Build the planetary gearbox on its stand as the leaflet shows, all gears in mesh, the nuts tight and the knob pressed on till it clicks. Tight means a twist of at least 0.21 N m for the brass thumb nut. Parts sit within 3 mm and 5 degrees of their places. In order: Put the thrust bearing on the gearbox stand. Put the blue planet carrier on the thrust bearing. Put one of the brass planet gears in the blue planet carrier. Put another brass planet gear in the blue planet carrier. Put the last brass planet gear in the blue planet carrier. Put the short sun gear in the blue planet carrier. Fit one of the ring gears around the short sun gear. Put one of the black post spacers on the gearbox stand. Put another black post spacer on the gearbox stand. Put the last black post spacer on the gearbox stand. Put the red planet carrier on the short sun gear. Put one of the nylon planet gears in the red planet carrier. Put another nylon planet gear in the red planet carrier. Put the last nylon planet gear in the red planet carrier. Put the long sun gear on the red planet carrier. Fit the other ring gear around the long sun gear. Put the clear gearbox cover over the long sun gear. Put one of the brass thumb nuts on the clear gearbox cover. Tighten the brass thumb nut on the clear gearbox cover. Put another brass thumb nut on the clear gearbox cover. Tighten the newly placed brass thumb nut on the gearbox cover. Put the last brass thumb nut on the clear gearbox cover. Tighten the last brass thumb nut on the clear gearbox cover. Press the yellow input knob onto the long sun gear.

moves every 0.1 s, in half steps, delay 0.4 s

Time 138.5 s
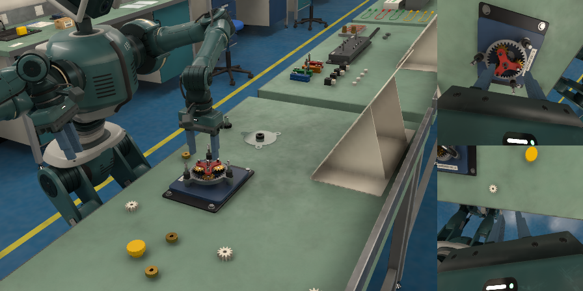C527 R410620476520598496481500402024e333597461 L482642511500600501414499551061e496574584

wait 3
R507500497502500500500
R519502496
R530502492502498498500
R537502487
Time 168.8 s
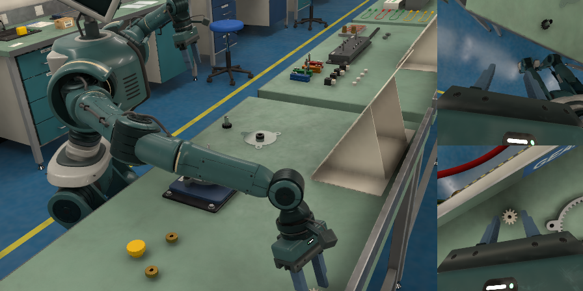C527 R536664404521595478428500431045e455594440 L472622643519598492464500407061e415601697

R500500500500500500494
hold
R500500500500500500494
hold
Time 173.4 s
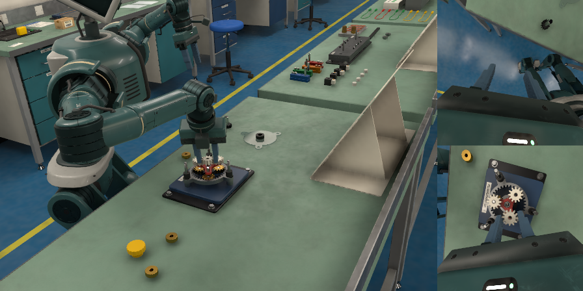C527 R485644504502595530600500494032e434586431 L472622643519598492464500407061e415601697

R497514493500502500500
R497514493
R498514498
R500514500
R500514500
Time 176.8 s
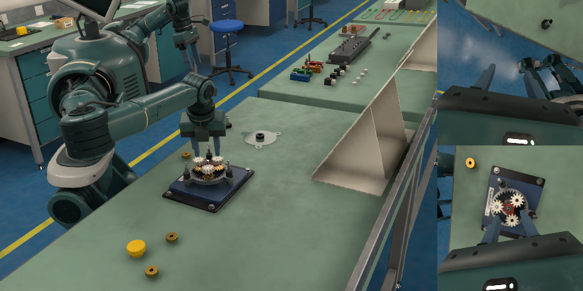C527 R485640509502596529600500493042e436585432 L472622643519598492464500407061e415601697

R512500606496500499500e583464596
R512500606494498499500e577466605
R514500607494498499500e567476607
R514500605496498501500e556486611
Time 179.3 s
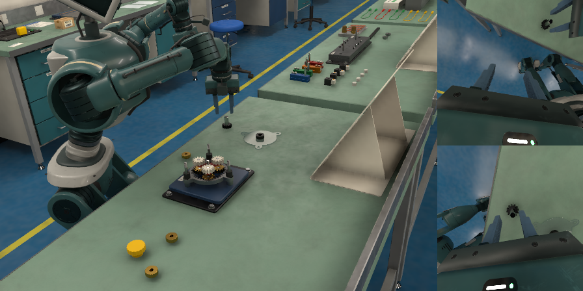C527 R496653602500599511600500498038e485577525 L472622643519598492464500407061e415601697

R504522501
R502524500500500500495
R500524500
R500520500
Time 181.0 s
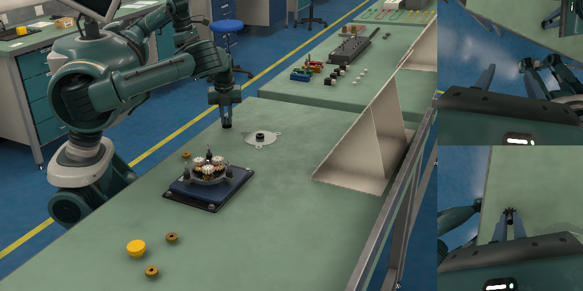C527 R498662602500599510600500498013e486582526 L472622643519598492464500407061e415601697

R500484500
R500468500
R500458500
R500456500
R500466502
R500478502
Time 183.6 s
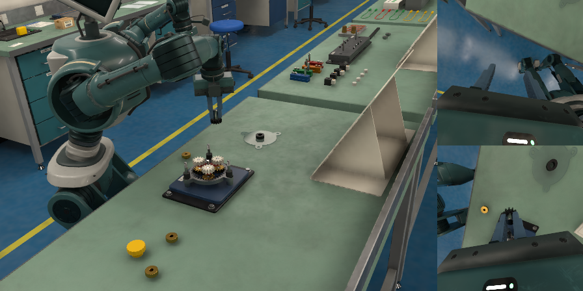C527 R490634549499599510600500508013e474565471 L472622643519598492464500407061e415601697

R490510425500494500500e443528448
R492518446498496500500
R495524464
R498524481
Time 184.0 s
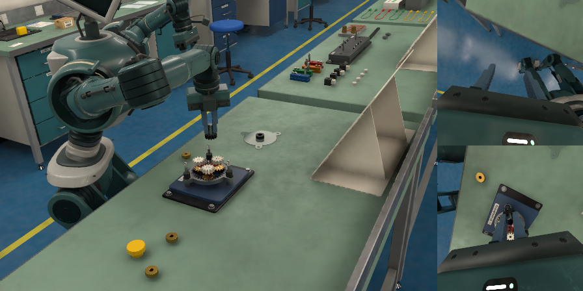C527 R486634524499599510599500512013e459570449 L472622643519598492464500407061e415601697

R500520492
R500512498
hold
hold
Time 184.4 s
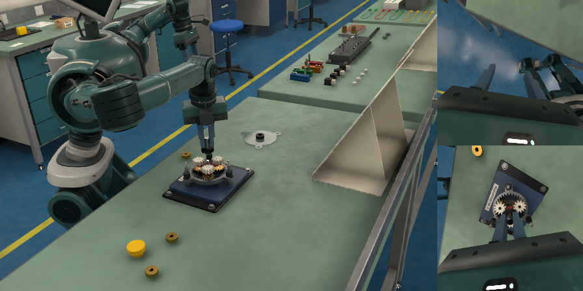C527 R485638511498599510599500515013e450576440 L472622643519598492464500407061e415601697

hold
hold
R500504500
R498510502
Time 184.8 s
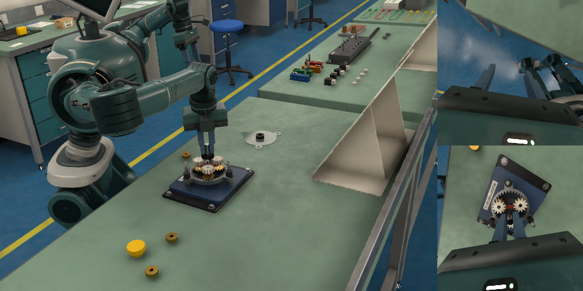C527 R484641510498600510599500515013e449578440 L472622643519598492464500407061e415601697

R498514502
R500512500
R500510500
R500510500
R500508500
hold
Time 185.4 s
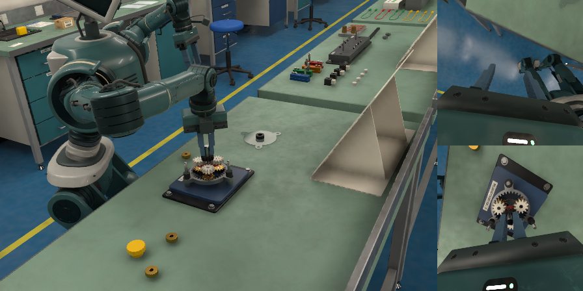C527 R484643511498599510599500515013e450578440 L472622643519598492464500407061e415601697

hold
R500506500
R500510500
R500510500
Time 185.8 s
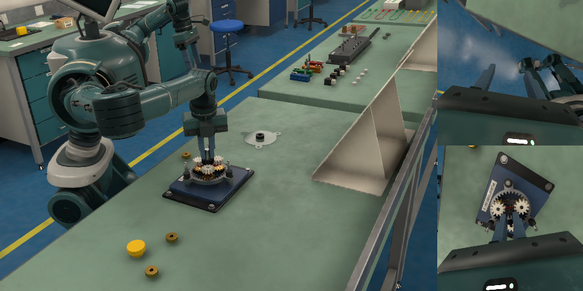C527 R484645510498600510599500515013e450579440 L472622643519598492464500407061e415601697

R500508500
hold
hold
hold
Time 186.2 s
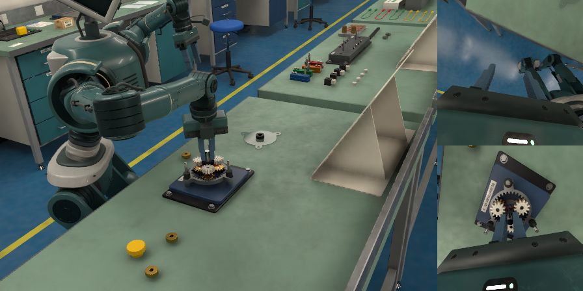C527 R484646510498600510599500515013e450580440 L472622643519598492464500407061e415601697

R500500500500494500500
R500500500500486500500
R500500500500486500500
R500498500500490500500
R500498500500494498500
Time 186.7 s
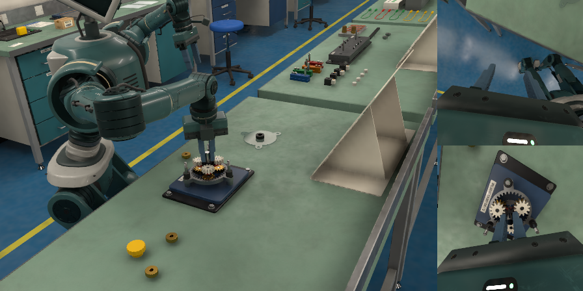C527 R484647510498599510599500515013e450580440 L472622643519598492464500407061e415601697

hold
R500500500500504500500
R500500500500510502500
R500500500500510500500
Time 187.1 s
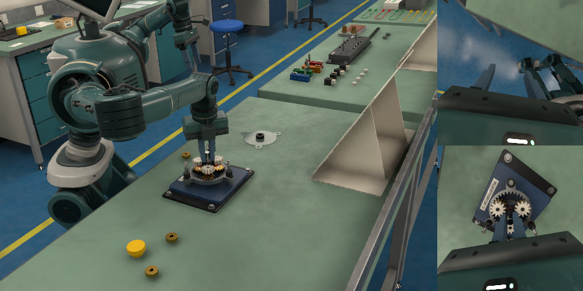C527 R484647510497599510597500524013e451580440 L472622643519598492464500407061e415601697

R500500500500508500500
hold
hold
hold
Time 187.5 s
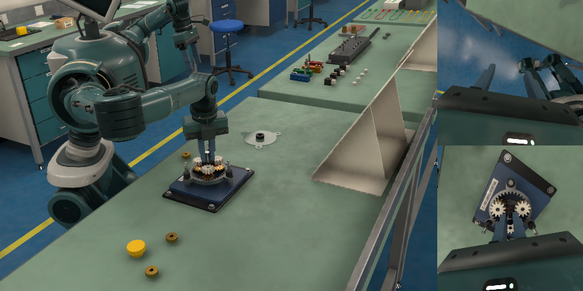C527 R484647510498599510598500521013e450580440 L472622643519598492464500407061e415601697

R500500500500500500514
R500500500500500500507
hold
hold
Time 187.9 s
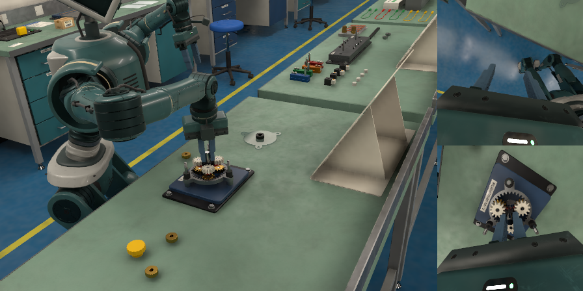C527 R484647510498599510598500518013e450580439 L472622643519598492464500407061e415601697

hold
hold
R500492500
R500480500
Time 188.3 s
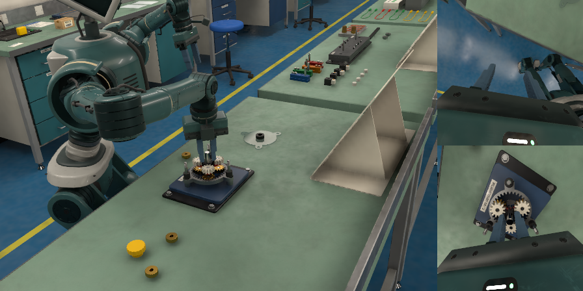C527 R484647510498599510598500518020e450580439 L472622643519598492464500407061e415601697

R500472500e494484501
R500468500
R500470500
R500480500
R500490500
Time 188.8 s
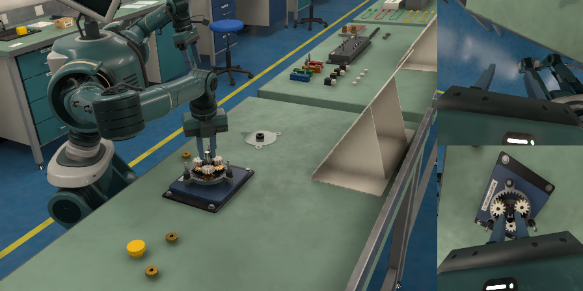C527 R484644510498599510598500518020e450580439 L472622643519598492464500407061e415601697

R500496500
hold
hold
hold
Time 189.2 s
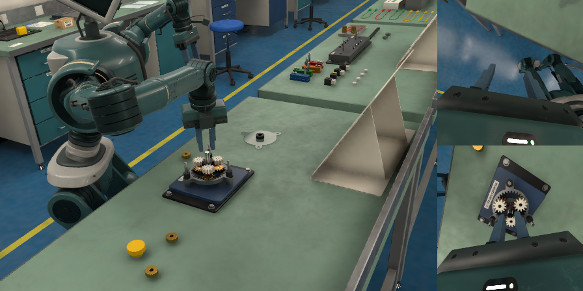C527 R484638510498599510598500518020e449577440 L472622643519598492464500407061e415601697

hold
R503502482500510500540
R506506460500520500540
R511508435500532500540
R515510413500542500540
R515512401500548498540
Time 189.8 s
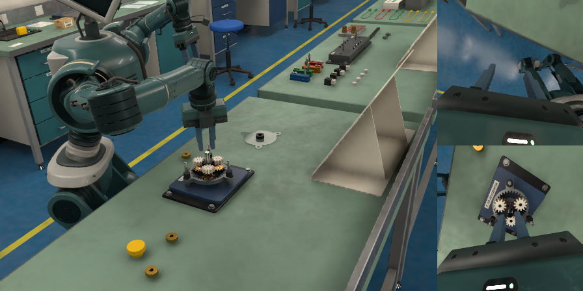C527 R484638510498599510599500517020e449577440 L472622644519598492464500407061e415601697

R515514395500552500540
R517514393500552500540
R517514393500554500540
R517514393498554500536
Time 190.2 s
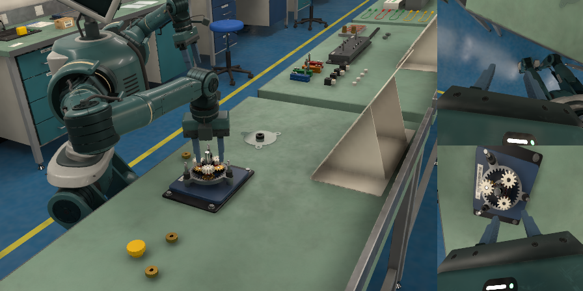C527 R487640494501599510599500490051e438583433 L472622644519598492464500407061e415601697

R517514391498552500500
R519514392500552500500
R519514394500552500500
R517514393498552500500
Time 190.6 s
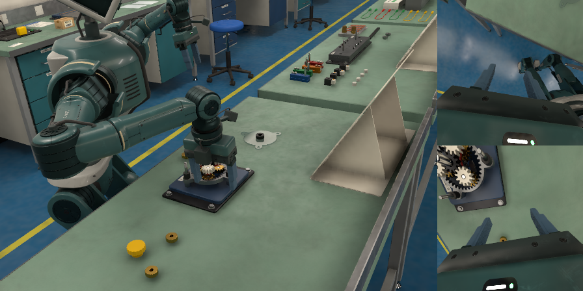C527 R490643470505599510587500451087e423592429 L472622643519598492464500407061e415601697

R517514391498554500500
R517512393500552500500
R517512393500552500500
R519514394498552500500
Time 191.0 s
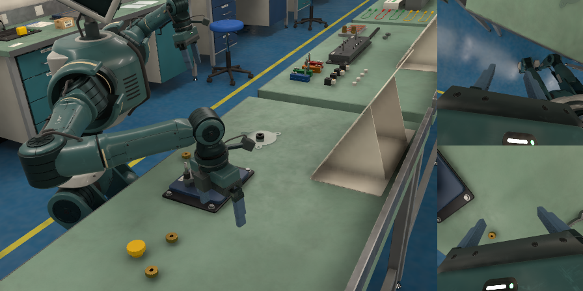C527 R494646446508599507560500420110e416596428 L472622643519598492464500407061e415601697

R519514394498552498500e528486503
R517512393498552498500e536480505 Le498496502
R517512393498552500500e549482508
R517512405498546500500e553484510
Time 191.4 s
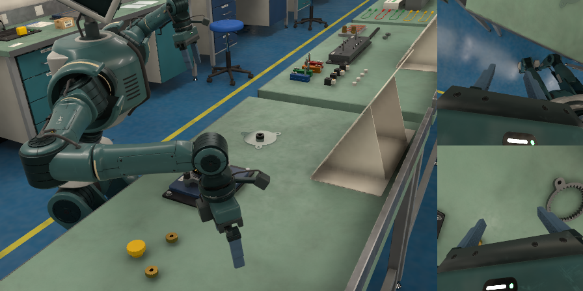C527 R497650422509599503523501403110e417596428 L472622643519598492464500407061e415601697

R516512420498540500500
R512516437498530500500
R511522455498522498500
R509522475498512498500
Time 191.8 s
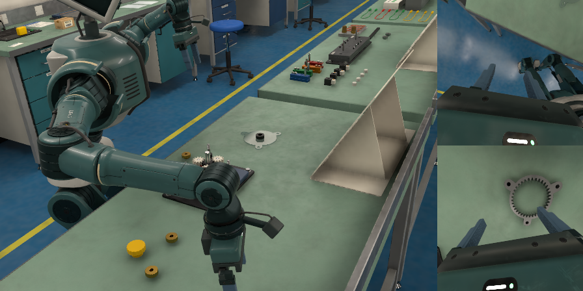C527 R500653399510600499483501401110e425592429 L472622643519598492464500407061e415601697

R504518491498504500500
R502510498
hold
hold
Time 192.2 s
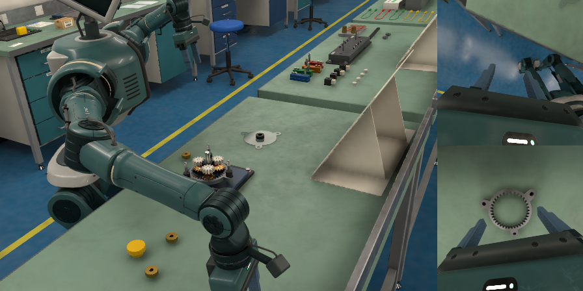C527 R502657386510599497463501407110e436591431 L472622643519598492464500407061e415601697

hold
hold
R499508506
R498518510502502500500
R498518508
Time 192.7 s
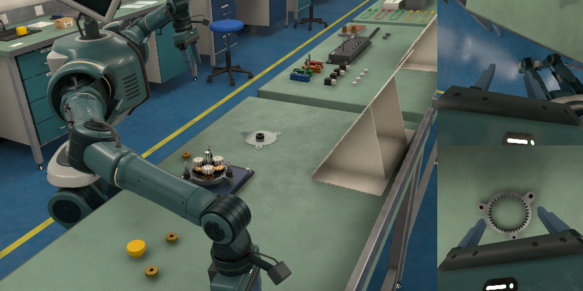C527 R503659386510599496462500407110e438592432 L472622643519598492464500407061e415601697

R501512504500500500500
hold
R500502500
hold
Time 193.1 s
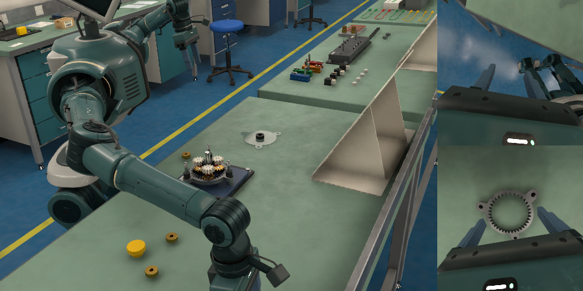C527 R502661387510599496461500408110e437593432 L472622643519598492464500407061e415601697

hold
R500500500
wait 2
R500510500
R500518500
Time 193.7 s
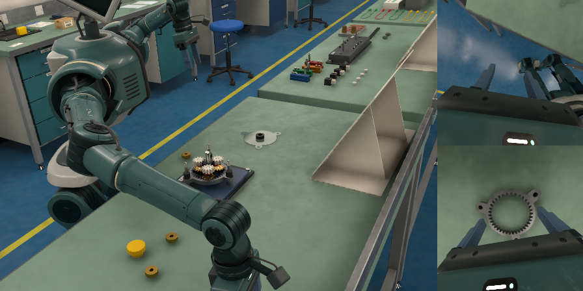C527 R503663387510599496462500408110e437593432 L472622643519598492464500407061e415601697

R500518500
R500514500
hold
R500502500
R500500500498500500494
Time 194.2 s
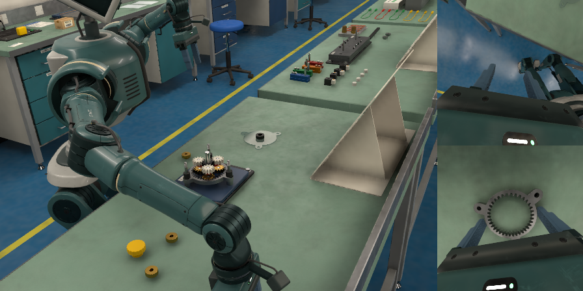C527 R503665387510599496462500408110e437594432 L472622643519598492464500407061e415601697

hold
hold
R500500500500500500494
R500498500
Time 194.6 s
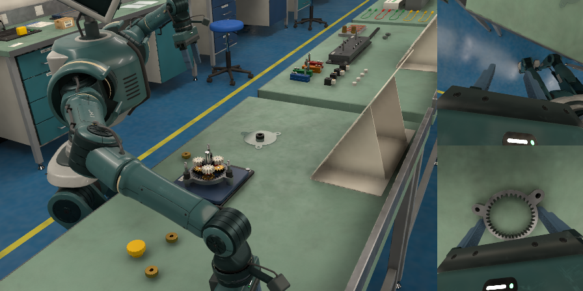C527 R503666387510599496462500408110e438594432 L472622643519598492464500407061e415601697

R500484500
R500466500
R500456500
R500456500
R500466502
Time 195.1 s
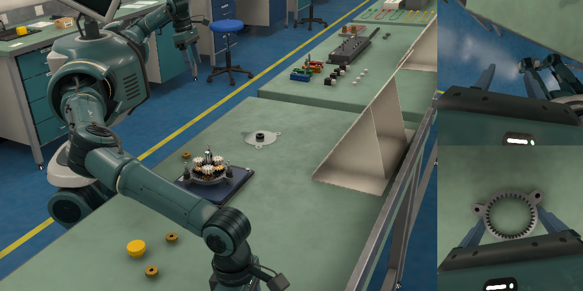C527 R502666387510599496462500408107e437594432 L472622643519598492464500407061e415601697

R500478500
R500490500
hold
hold
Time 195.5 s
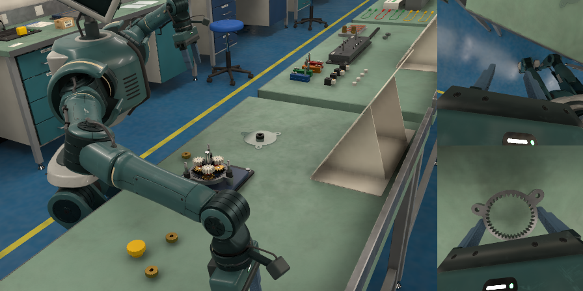C527 R503657387510599495462500408107e435592431 L472622643519598492464500407061e415601697

R500478500
R500454500502500500500
R498428508502498500500
R496414520500496500500
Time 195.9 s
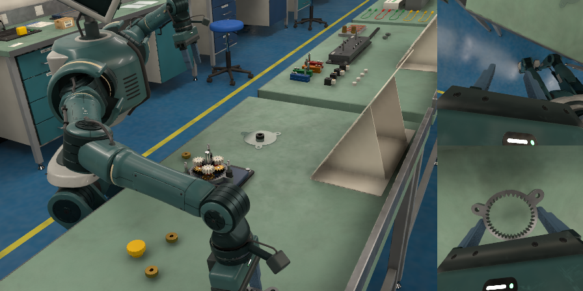C527 R503655387510599496462500408107e435591431 L472622643519598492464500407061e415601697

R492426551500490500500
R489450586500482500500
R485476605500478500500
R484494613502476500500
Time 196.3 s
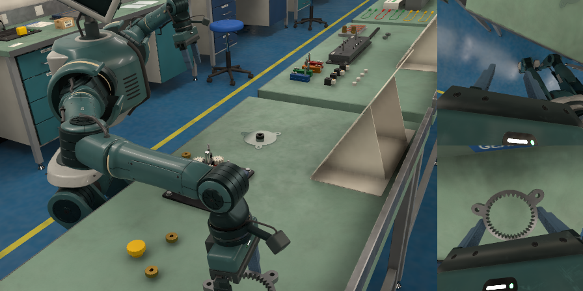C527 R502643388510599496463500407107e434589431 L472622643519598492464500407061e415601697

R484500615502476502500
R484500615502476502500
R483502617502476500500
R482502615504476501500
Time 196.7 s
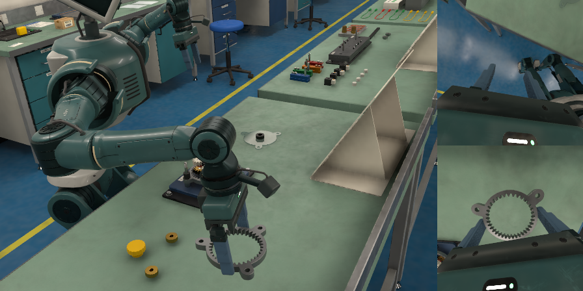C527 R500634407511599497476499403107e424590429 L472622643519598492464500407061e415601697

R482502615504476501500
R483502617502476502500
R483502617502476502500
R481502617502476500500
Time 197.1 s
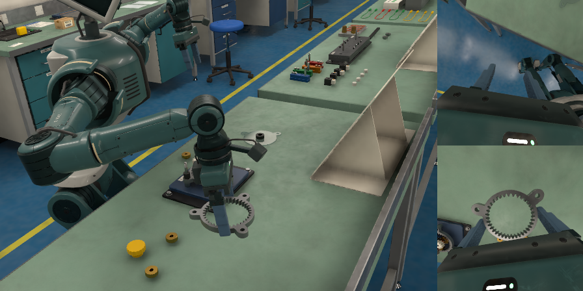C527 R496634432511599498494499400107e417594428 L472622643519598492464500407061e415601697

R481500617502476500500
R483502617502476500500e539470508
R483502617502476502500e547458509
R482500615502476502500
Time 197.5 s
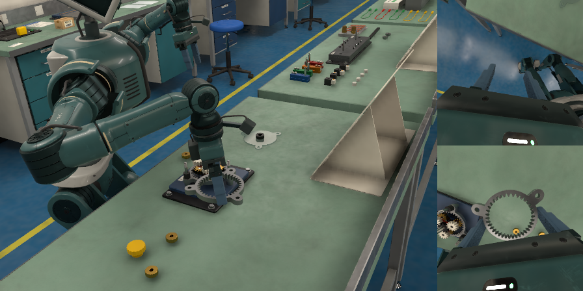C527 R492634457510599500512499401107e418594428 L472622643519598492464500407061e415601697

R482502613502476500500
R483502607502478500500
R486506591504480503500
R488512573504484503500e553470531
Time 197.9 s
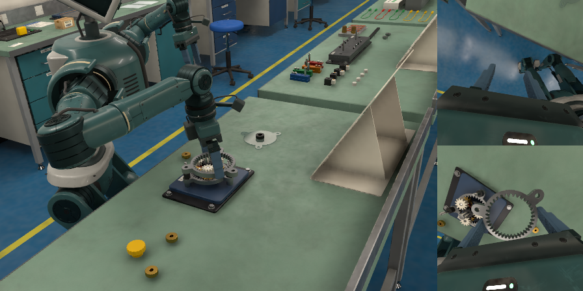C527 R489634483510599502529499404107e427587430 L472622643519598492464500407061e415601697

R492520551502490500500
R493526535502492500500
R496526520
R499520506
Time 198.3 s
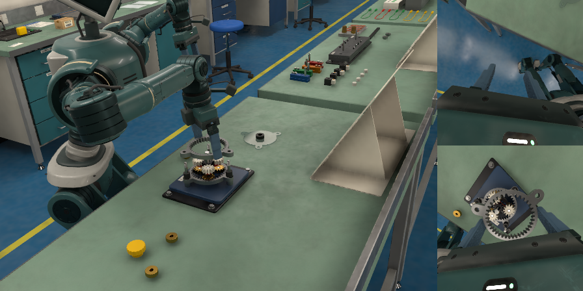C527 R485634504509599504544500410107e442579435 L472622644519598492464500407061e415601697

R500510502500500500500
hold
R500500500
hold
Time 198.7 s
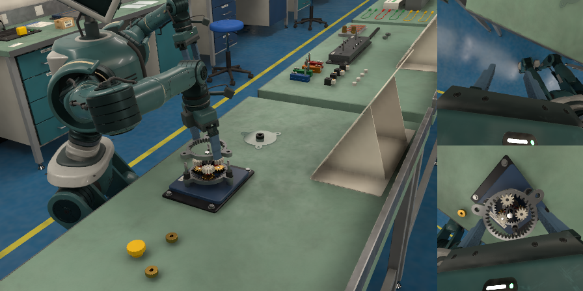C527 R484640510509599505548501412107e448577439 L472622643519598492464500407061e415601697

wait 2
R500506500
R500512500
R500514498
R500514500498500500500
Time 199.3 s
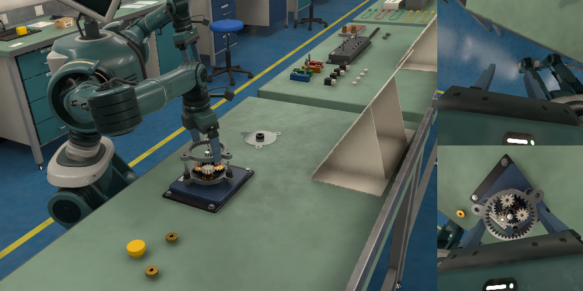C527 R484641510509599505548500412107e449577439 L472622643519598492464500407061e415601697

R500518500
R500520500
hold
R500496500
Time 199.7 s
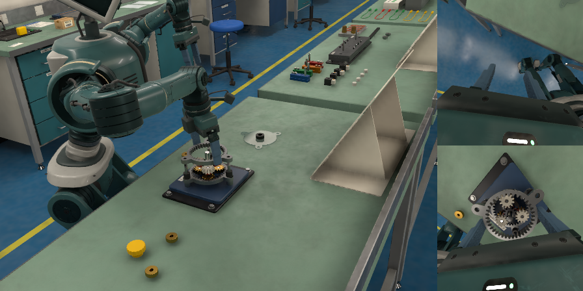C527 R484643510509599505548500412107e449578439 L472622643519598492464500407061e415601697

R500488500
R500488500
hold
R500498500
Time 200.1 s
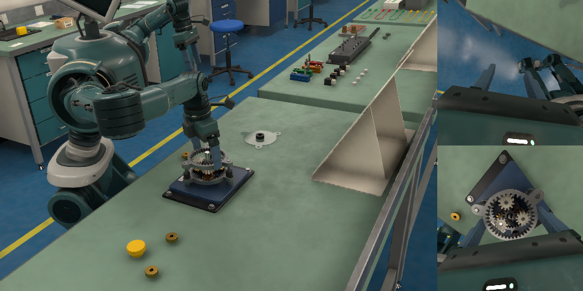C527 R484646510509600505548500412107e450579440 L472622643519598492464500407061e415601697

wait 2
R500510500
R500522500
R500524500
R498520500
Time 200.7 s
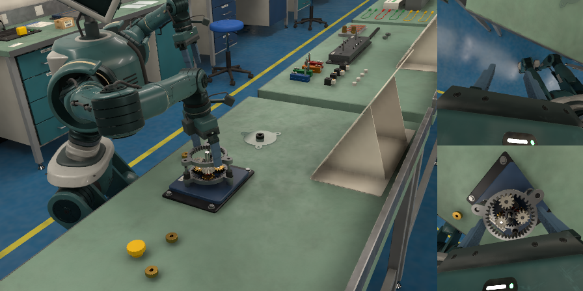C527 R484644510509599505548500412107e450579440 L472622643519598492464500407061e415601697

R500516500e502500500
R500512500e500500498
R500506500
hold
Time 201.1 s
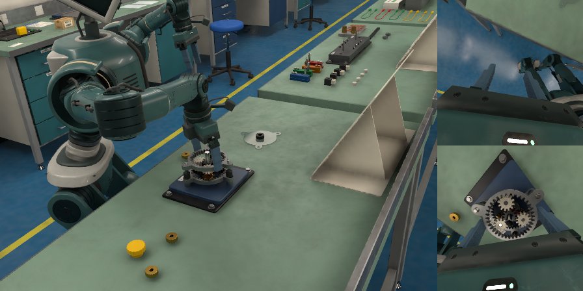C527 R484648510509600505548500412107e451580440 L472622643519598492464500407061e415601697

hold
R500504500500500500514
hold
R500496500
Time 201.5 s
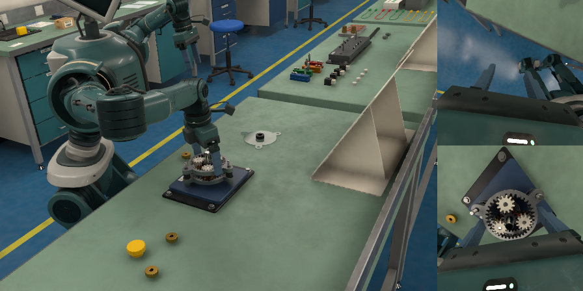C527 R484651510509599504548499412107e451581440 L472622643519598492464500407061e415601697

R500480500
R500468500
R500464500
R500468500
R500478500
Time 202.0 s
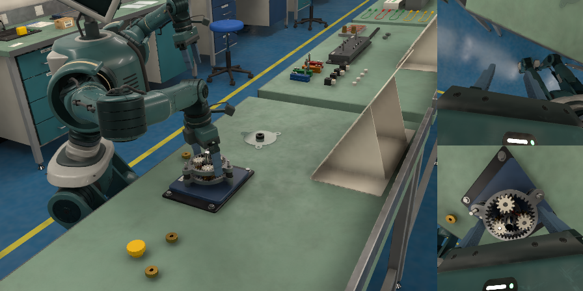C527 R484651510509599504548499412110e451581440 L472622643519598492464500407061e415601697

R500490500
R500496500
hold
hold
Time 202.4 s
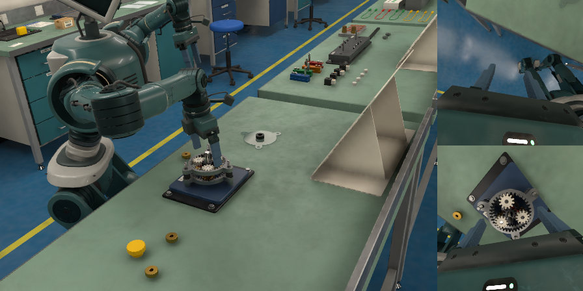C527 R484643510509599504548499412110e450578439 L472622643519598492464500407061e415601697

hold
hold
R502482502502500500494e497490504
R506464511e502478509
